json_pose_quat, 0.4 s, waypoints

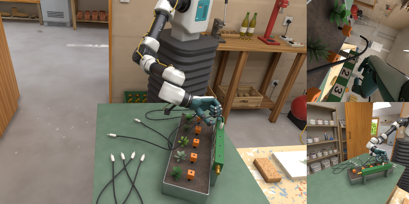R 591 -349 154, 91 17 -37, -18 98 1, 10, tips 17 29 107, 18 65 108, 7 43 74, -10 41 66, -21 40 59. Base. Camera 1024 -1020 701, -66 52 -54, 57 82 9
{"arm": {"position": [0.591, -0.349, 0.154], "rotation": [0.558, -0.071, 0.825, 0.052], "gripper": 0.010, "thumb": [0.017, 0.029, 0.107], "index": [0.018, 0.065, 0.108], "middle": [0.007, 0.043, 0.074], "ring": [-0.010, 0.041, 0.066], "little": [-0.021, 0.040, 0.059]}, "base": [0.000, 0.000, 0.000]}

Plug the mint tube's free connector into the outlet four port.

{"arm": {"position": [0.550, -0.395, 0.177], "rotation": [0.423, 0.094, 0.900, -0.041], "gripper": 0.011, "middle": [0.007, 0.044, 0.073], "little": [-0.021, 0.039, 0.060]}}
